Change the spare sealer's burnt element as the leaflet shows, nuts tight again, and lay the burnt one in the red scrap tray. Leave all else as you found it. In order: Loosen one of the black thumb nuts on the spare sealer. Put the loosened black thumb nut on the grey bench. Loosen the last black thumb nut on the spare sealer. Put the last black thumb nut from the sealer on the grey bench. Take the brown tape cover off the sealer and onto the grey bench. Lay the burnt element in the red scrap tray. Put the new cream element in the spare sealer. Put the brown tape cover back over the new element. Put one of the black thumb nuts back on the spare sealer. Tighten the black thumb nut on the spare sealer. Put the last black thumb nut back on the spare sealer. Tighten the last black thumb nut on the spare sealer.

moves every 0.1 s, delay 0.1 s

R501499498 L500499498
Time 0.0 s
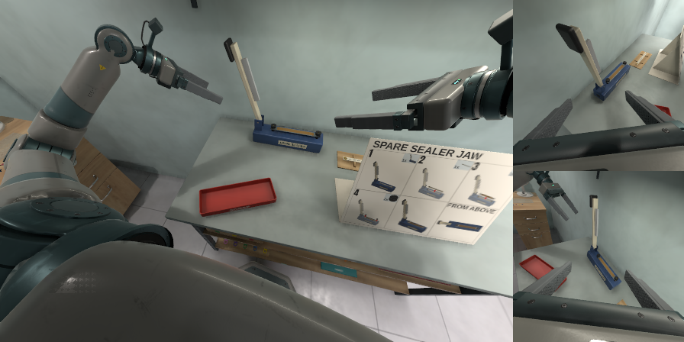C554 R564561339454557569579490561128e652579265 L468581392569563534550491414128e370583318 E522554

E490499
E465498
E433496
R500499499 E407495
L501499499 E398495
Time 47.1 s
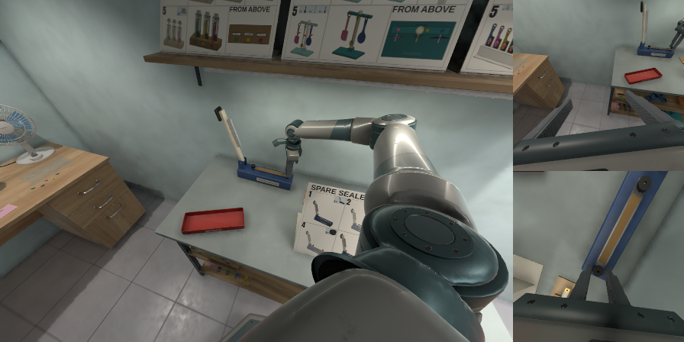C543 R547663415500600499503501600032e605567359 L357600270508563577600491497128e371602148 E464543

hold
hold
R501499499501496500500
R501499499501477500500
R501499500500454500500
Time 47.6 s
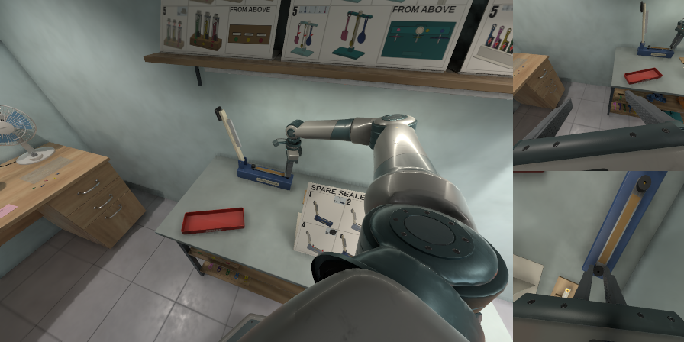C543 R547663415500600499503501600023e605567359 L357600270508563577600491497128e371602148 E464543

R501499500500436500500e496498503
R500499500500428500500
R500499500500426500500
R500499500500425500500
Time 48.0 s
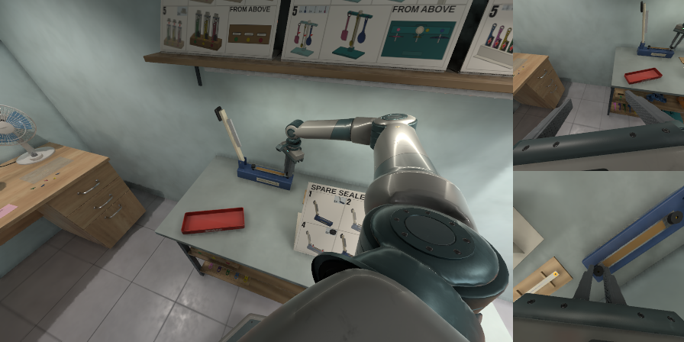C543 R547663415500600500448500585023e605566359 L357600270508563577600491497128e371601148 E464543

R500499500500425501500
R500499500500425501500e498499501
R500499500500425501500
R500499500501425500500
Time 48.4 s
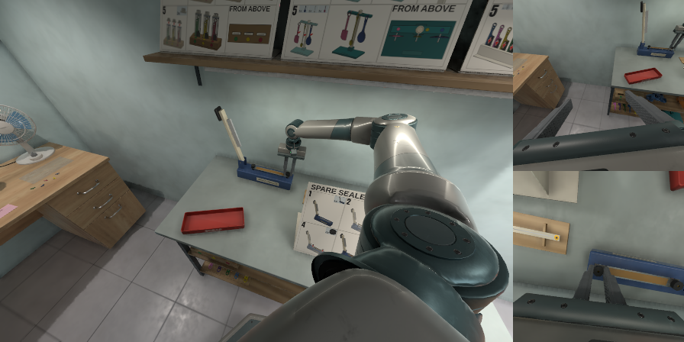C543 R547662415500600499404500529023e605567359 L357600270508563577600491497128e371601148 E464543

R500499500501425501500
R500499500501425501500e498498502
R500499500501425501500
R500499500500424501500
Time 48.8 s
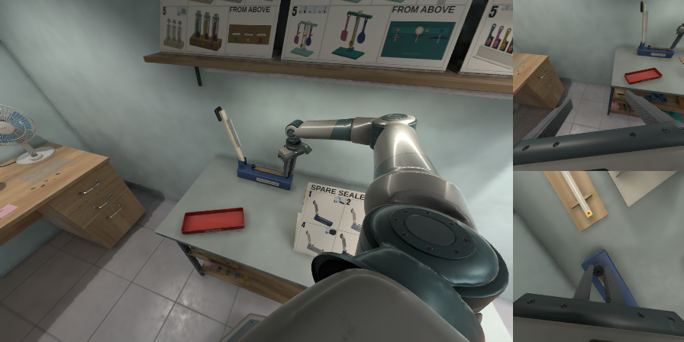C543 R548663415500600499420500440023e605567359 L357600270508563577600491497128e371602148 E464543

R499499500500424501500
R499498500500425501500
R499498500500425501500e497499502
R499498500500425501500
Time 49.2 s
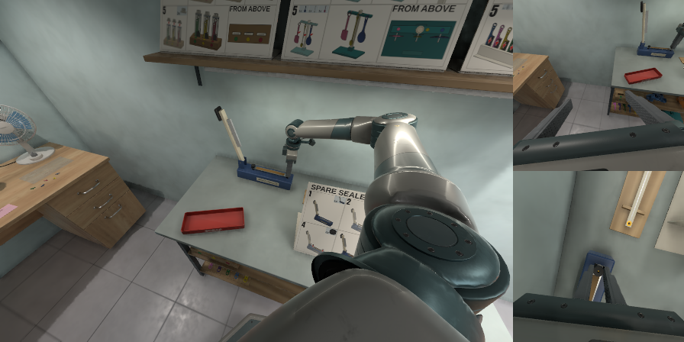C543 R548662415500600500481500402023e605566359 L357600270508563577600491497128e371601148 E464543

R499498499500425501500
R499498499500425501500
R499498499500425501500
R499498499500425501500e499498501
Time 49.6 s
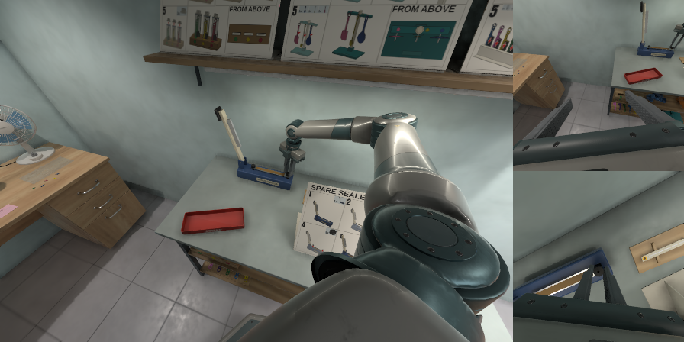C543 R548663415500600500568500427023e605566359 L357600270508563577600491497128e371601148 E464543

R500499499500425500500
R500499499500426500500
R500499499500432500500
R500498499500442501500
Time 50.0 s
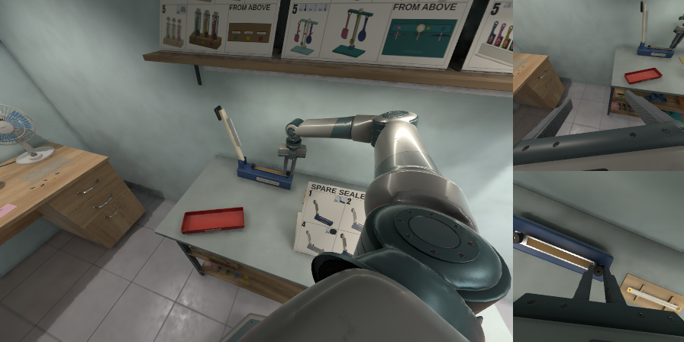C543 R547662415500600500600500491023e605565359 L357599270508563577600491497128e370601148 E464543

R500497499500461501500
R500496499
hold
hold
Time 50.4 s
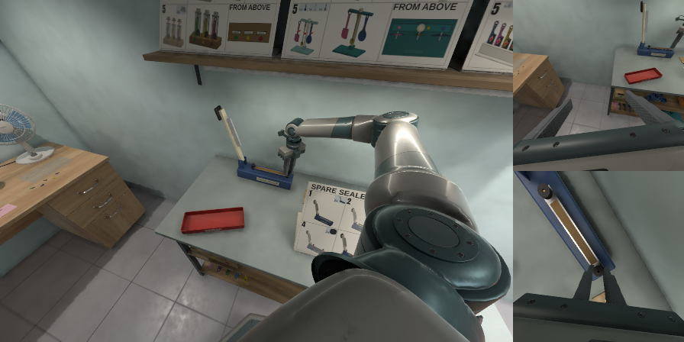C543 R547661415500600500586501551023e605565359 L357599270508563577600491497128e370601148 E464543

hold
hold
R501492499500503500500
R501484497500508500500e502493499
R500475489500523500500e507488497
